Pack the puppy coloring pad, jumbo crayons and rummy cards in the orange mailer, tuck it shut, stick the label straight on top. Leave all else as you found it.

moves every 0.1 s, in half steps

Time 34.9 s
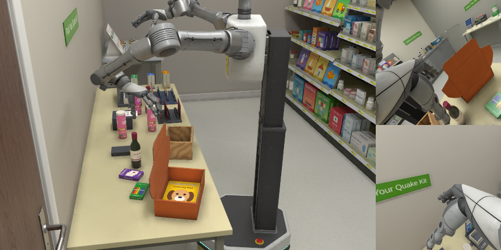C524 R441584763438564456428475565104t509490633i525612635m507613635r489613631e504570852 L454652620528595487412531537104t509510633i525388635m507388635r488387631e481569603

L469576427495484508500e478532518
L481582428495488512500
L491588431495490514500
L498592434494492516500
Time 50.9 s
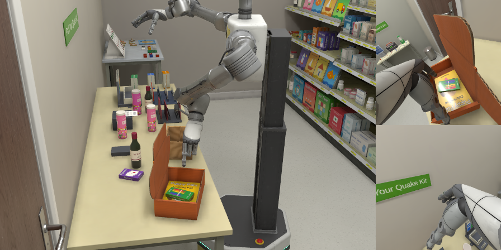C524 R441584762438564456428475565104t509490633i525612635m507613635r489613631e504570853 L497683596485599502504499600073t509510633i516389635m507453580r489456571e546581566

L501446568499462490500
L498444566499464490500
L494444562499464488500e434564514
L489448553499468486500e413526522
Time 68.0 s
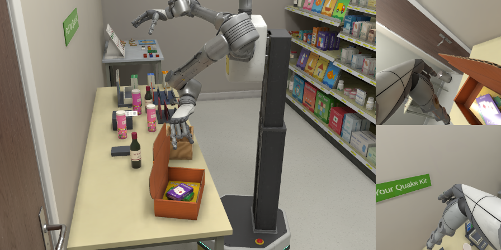C524 R441584762438564456428475565104t509490633i525612635m507613635r489613631e504570852 L494656572518591463544526586073t509510633i516389635m507453580r489457571e544556572

L452412517499490488500
L431426529513500493500
L420440540524510498500
L419450546532518501500
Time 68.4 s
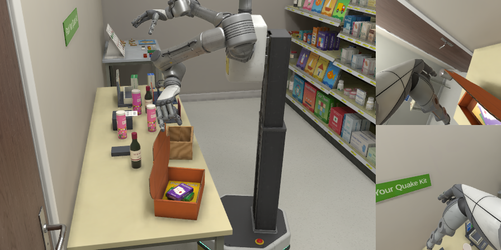C524 R441584762438564456428475565104t509490633i525612635m507613635r489613631e504570852 L481641578524592469544518588073t509510633i516389635m507453580r489457571e544556573

L423456547534520503500
L427458549534522505500
L429460551534522505500
L431460552534522505500
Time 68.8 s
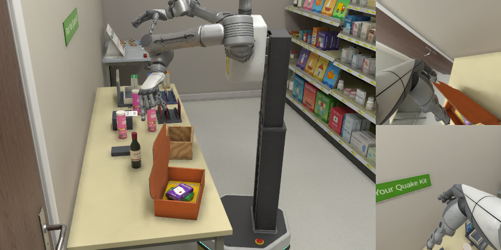C524 R441584762438564456428475565104t509490633i525612635m507613635r489613631e504570853 L466633588519597489557498582073t509510633i516389635m507453580r489457571e543557572

L430460554533522507500
L432458556533522509500
L434458556533522509500e467542493
L434456558533522509500e460548494
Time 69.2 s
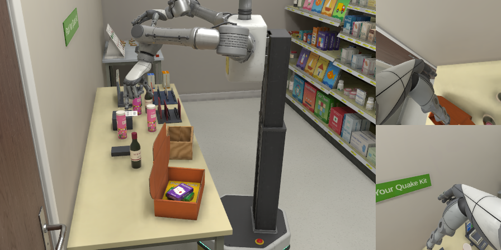C524 R441584762438564456428475565104t509490633i525612635m507613635r489613631e504570853 L451624600515598509569483570073t509510633i516389635m507453580r489457571e538564571

L436454560533522509500
L438454562531522509500
L439452564531522511500
L441450567531522511500
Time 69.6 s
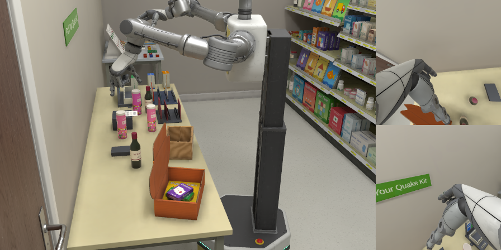C524 R441584762438564456428475565104t509490633i525612635m507613635r489613631e504570853 L437615614513595530581473553073t509510633i516389635m507453580r489457571e527575571

L443446569531524513500
R495496508500496496500 L445444571529524513500
R485494513503492492500 L447444573529522513500
R470490521503486488500 L448442577529522515500
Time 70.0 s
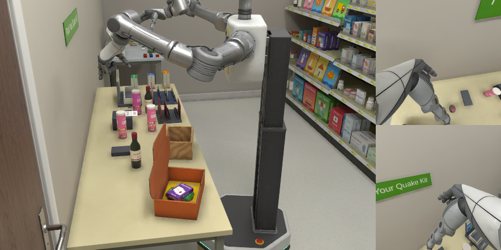C524 R439584763441567455426476563104t509490633i525612635m507613635r489613631e506570854 L425603629512587547590471532073t509510633i516389635m507453580r489457571e514584575

R457486528504482484500 L450440580527522515500
R447482533506478480500 L456438582525520516500
R440480536506476478500 L462438583524520518500
R438478536506474478500 L468440585524520520500
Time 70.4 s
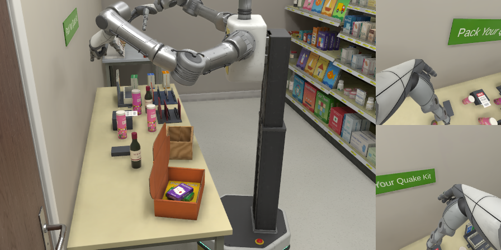C524 R429581769458576450415485550104t509490633i525612635m507613635r489613631e510570857 L415590646511579560597477512073t509510633i516389635m507453580r489457571e500589583

R438478534506474480500 L471442588522518520500
R443482531504476480500 L482454587518516524500
R449484527504480482500 L490470579514514525500
R464488521503484488500 L499498556510508523500
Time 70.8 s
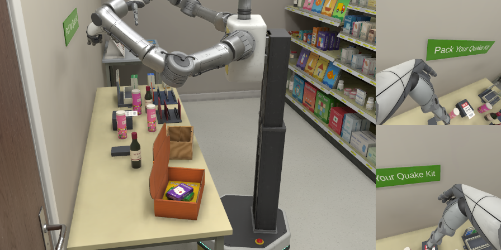C524 R417578775479583448406498534104t509490633i525612635m507613635r489613631e506570854 L409581664508572569600492497073t509510633i516389635m507453580r489457571e491593590

R479490512503490494500 L505516531506504517500
R493494505500496498500 L507516509
L506504501502500504500
R504498500
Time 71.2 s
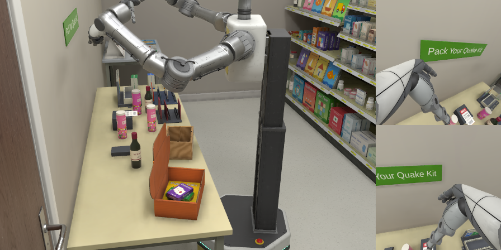C524 R414577777484584447404500529104t509490633i525612635m507613635r489613631e504571853 L410583668503571571600500496073t509510633i516389635m507453580r489457571e492597590

hold
hold
hold
R504498500
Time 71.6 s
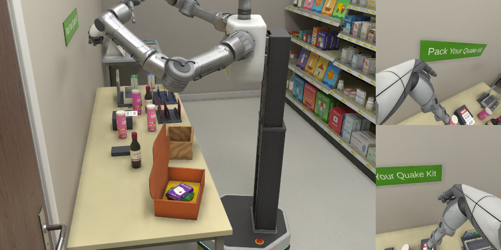C524 R414577777484583447404500529104t509490633i525612635m507613635r489613631e504571853 L409583668503571571600500496073t509510633i516389635m507453580r489457571e492597590

R506496503502500500500 L504500500
hold
hold
hold
hold
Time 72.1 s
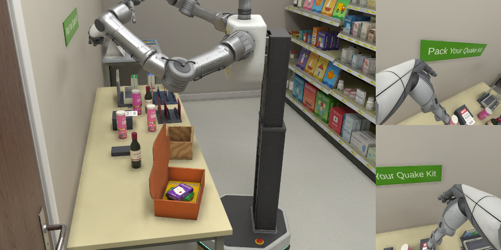C524 R414577777484584448404500529104t509490633i525612635m507613635r489613631e504570853 L409584668503571571600500496073t509510633i516389635m507453580r489457571e492597589

B498502500
B495507499
B491513498
B488518497
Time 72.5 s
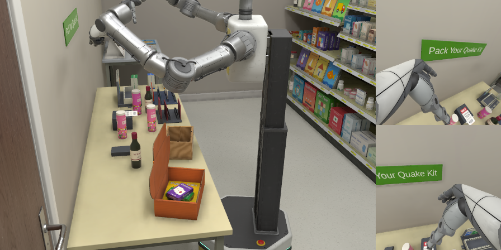C524 R416577775484584448404500530104t509490633i525612635m507613635r489613631e506570850 L411584666503571570600500495073t509510633i516389635m507453580r489457571e494597587

B484523497
B480528497
B477532496
B474536495
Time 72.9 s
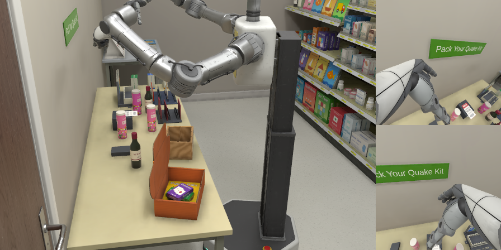C524 R425577763483584448405500531104t509490633i525612635m507613635r489613631e514570839 L418584654504571571600500494073t509510633i516389635m507453580r489457571e499597576

B471541495
B468545495
B466549494
B463552494
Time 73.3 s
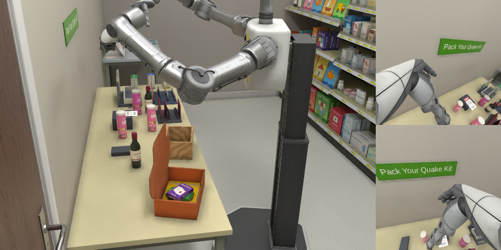C524 R437577746483584448405500532104t509490633i525612635m507613635r489613631e527570821 L429583637505571570600500493073t509510633i516389635m507453580r489457571e508597558

B461555493
B460557493
B459559492
B457560493
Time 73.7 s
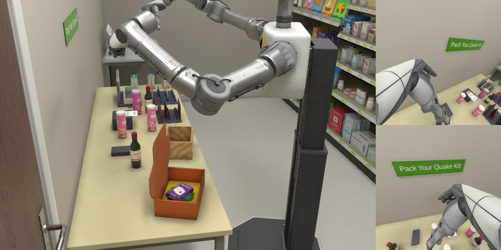C524 R452577723481584449406500534104t509490633i525612635m507613635r489613631e544570796 L442584614507571570600500490073t509510633i516389635m507453580r489457571e519597534

B456561493
B456562492
B456563492
B456563492
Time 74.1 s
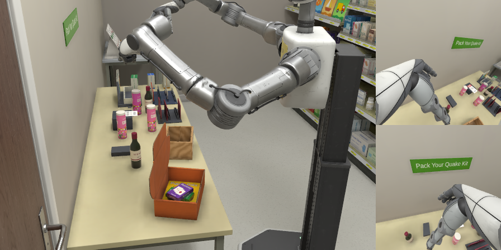C524 R468577698480584449407500536104t509490633i525612635m507613635r489613631e561570770 L456583589508571570599500488073t509510633i516389635m507453580r489457571e531597508

B457562492
B458560492
B459559493
B460557493
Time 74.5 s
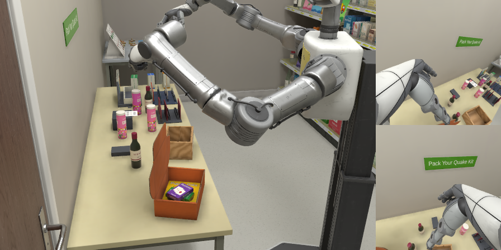C524 R483577673479584450408500538104t509490633i525612635m507613635r489613631e578570743 L468584565510571570599500486073t509510633i516389635m507453580r489457571e541597482

B462554494
B463551494
B466548494
B468545494
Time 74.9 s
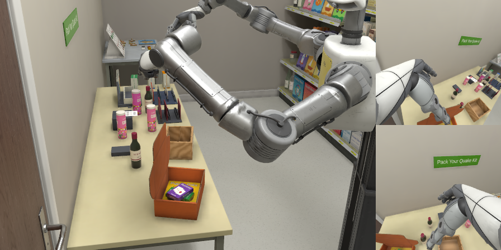C524 R495577652478584450408500540104t509490633i525612635m507613635r489613631e591570720 L478583544511571570599500484073t509510633i516389635m507453580r489457571e550597460

B471540495
B474536496
B478532496
B481527496
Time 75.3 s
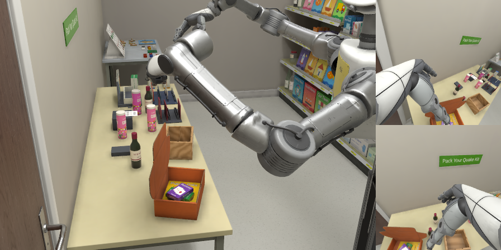C524 R503577638478584451409500541104t509490633i525612635m507613635r489613631e601570703 L485584530512571570599500483073t509510633i516389635m507453580r489457571e556597444

B484522497
B488517498
B492512499
B495507499
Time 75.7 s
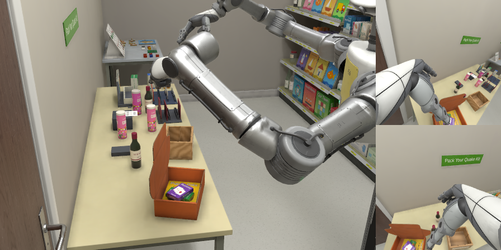C524 R507577631477584451409500542104t509490633i525612635m507613635r489613631e606570695 L488584524512571570598500482073t509510633i516389635m507453580r489457571e559597436

hold
hold
hold
R504498500
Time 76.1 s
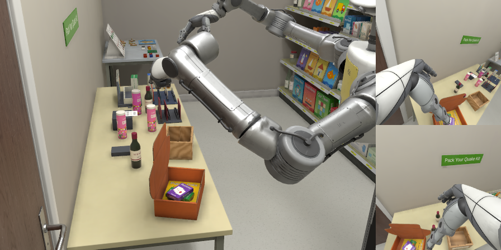C524 R507577632477584451409500542104t509490633i525612635m507613635r489613631e606570694 L488584524512571570598500482073t509510633i516389635m507453580r489457571e559597435

hold
hold
hold
hold
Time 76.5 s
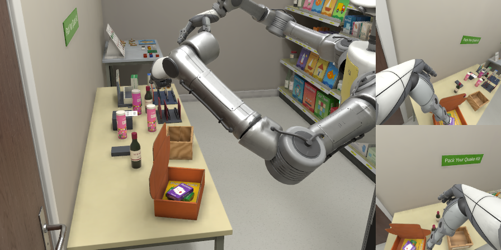C524 R507577631477584451409500542104t509490633i525612635m507613635r489613631e606570694 L488584524512571570598500482073t509510633i516389635m507453580r489457571e559597435

hold
hold
R504504500e494510497 L504504500e495508506
R504514500e494518497 L504512500e495516506
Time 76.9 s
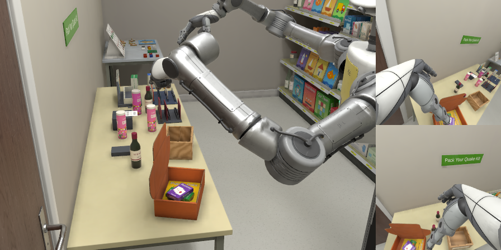C524 R507578631477584451409500542104t509490633i525612635m507613635r489613631e606571694 L488584524512571570598500482073t509510633i516389635m507453580r489457571e559598435

R504522500e494526497 L504522500e495526506
R502530500e496532498 L502530500e495532506
R502536500e496540498 L502538500e496540504
R502544500e496546498 L502544500e496546504
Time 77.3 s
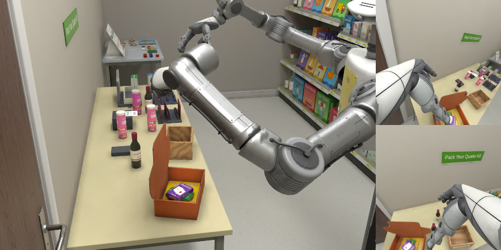C524 R507585631477584451409500542104t509490633i525612635m507613635r489613631e606577694 L488592524512571570598500482073t509510633i516389635m507453580r489457571e559604435

R504550500e496552498 L504550500e498550504
R504550500e496554500 L504550500e498552504
R504544500e494548497 L504544500e495548506
R502542500e494546497 L504542500e495546506
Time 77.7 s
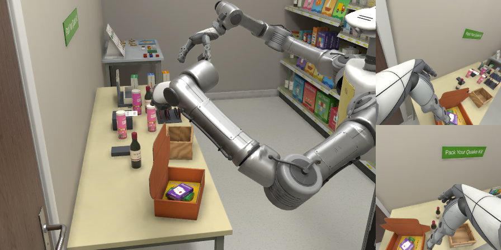C524 R507596631477584451409500542104t509490633i525612635m507613635r489613631e606587694 L488602524512571570598500482073t509510633i516389635m507453580r489457571e560614435

R502540500e494544497 L502538500e495542506
R504536500e496540498 L502536500e495538506
R504534500e496540498 L504534500e495538506
R504536500e494540497 L504536500e495540506
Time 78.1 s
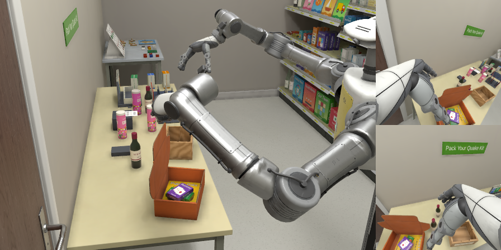C524 R507604631477584451409500542104t509490633i525612635m507613635r489613631e606595694 L488610524512571570598500482073t509510633i516389635m507453580r489457571e560623435

R502534500e494538497 L504532500e495536506
R502532500e496536498 L502530500e495534506
R502534500e496538498 L502532500e495536506
R504532502e496538498 L502532500e495536506
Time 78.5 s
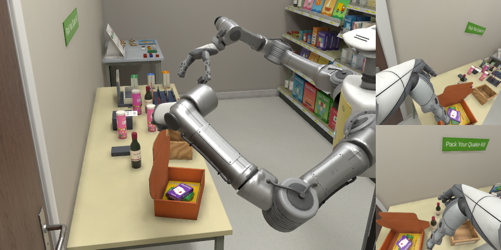C524 R507611631477584451409500542104t509490633i525612635m507613635r489613631e606603694 L488618524512571570598500482073t509510633i516389635m507453580r489457571e560630435

R504534500e496538498 L504534500e496538504
R504536500e494542497 L504536500e493542505
R502538500e494544497 L504538500e495544506
R502534500e494540497 L502534502e495538506
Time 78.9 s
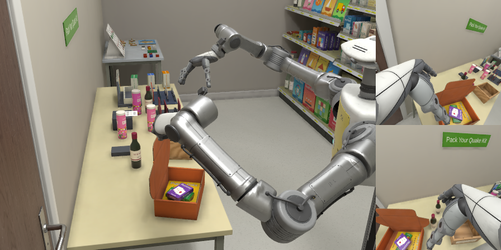C524 R507619631477584451409500542104t509490633i525612635m507613635r489613631e606611694 L488626524512571570598500482073t509510633i516389635m507453580r489457571e560638435

R502534500e496538498 L502536502e496536504
R504540500e496544498 L504540500e496542504
R504544500e496548498 L504544498e496548504
R502544500e494550497 L502544500e495548506
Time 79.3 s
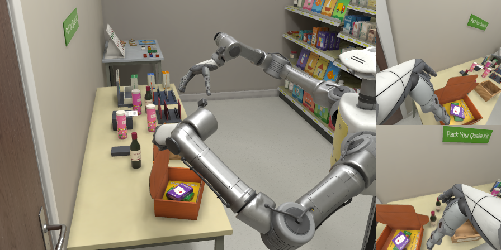C524 R507628631477584451409500542104t509490633i525612635m507613635r489613631e606619694 L488635524512571570598500482073t509510633i516389635m507453580r489457571e560647435

R502540500e494544497 L502540500e495544506
R502536500e496540498 L502536500e495540506
R504538500e496542498 L504538500e496542504
R504542500e496548498 L504542500e496546504
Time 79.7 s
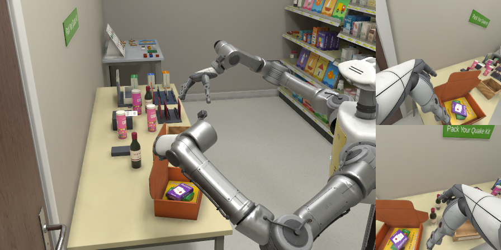C524 R507637631477584451409500542104t509490633i525612635m507613635r489613631e606628694 L488643524512571570598500482073t509510633i516389635m507453580r489457571e560655435

R502544500e494550497 L502544500e495548506
R502542500e494546497 L502540500e495544506
R502538500e496542498 L502538500e496540504
R504540500e496544498 L504540500e496544504
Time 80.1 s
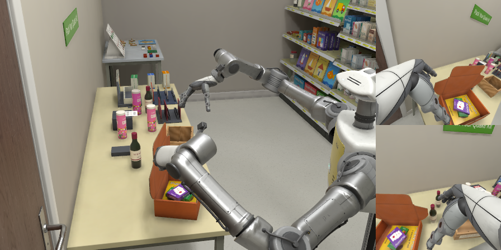C524 R507646631477584451409500542104t509490633i525612635m507613635r489613631e606637694 L488652524512571570598500482073t509510633i516389635m507453580r489457571e560664435

R504540500e496548498 L504540500e495546506
R502538500e494546497 L502538502e495544506
R502530500e494538495 L502528502e493536505
R502520500e494528495 L502520500e493528505
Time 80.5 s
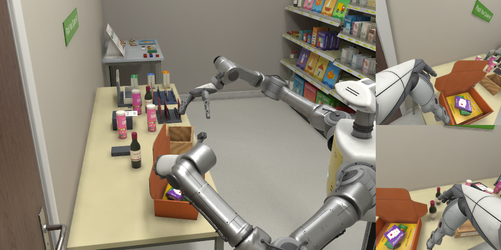C524 R507653631477584451409500542104t509490633i525612635m507613635r489613631e606646694 L488660524512571570598500482073t509510633i516389635m507453580r489457571e559673435

R504512500e496518498 L504512498e496516504
Le498508504
hold
L502500502
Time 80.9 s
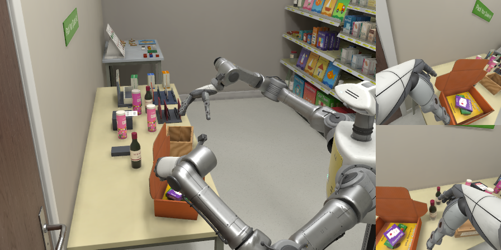C524 R507654631477584451409500542104t509490633i525612635m507613635r489613631e606647694 L488661524512571570598500482073t509510633i516389635m507453580r489457571e559675435

hold
hold
hold
Ri498500500m499491500r500498500
Ri496500500m499468493r499473500
